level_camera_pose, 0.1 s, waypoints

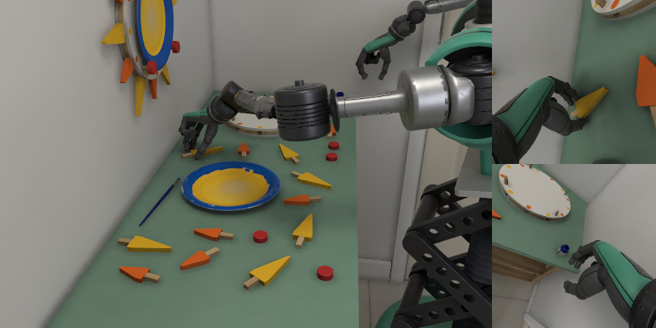R 385 501 1553, 0 100 0, -92 0 38, 34, tips 15 22 124, 24 72 126, 7 71 125, -10 40 66, -21 39 60. L -153 585 1218, -42 90 -13, 49 10 -87, 34, tips 14 -20 124, 24 -70 126, 6 -68 125, -10 -40 66, -21 -39 60. Base. Camera 603, -1 46 89, 100 3 0
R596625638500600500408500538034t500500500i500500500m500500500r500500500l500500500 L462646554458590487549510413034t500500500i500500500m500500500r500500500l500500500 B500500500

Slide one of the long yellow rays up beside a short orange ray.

R596625638500600501407500538034i499500499m500501500r500500499 L462646554458590487549510414031t501500500i500499500m500508500r500500498l499500499
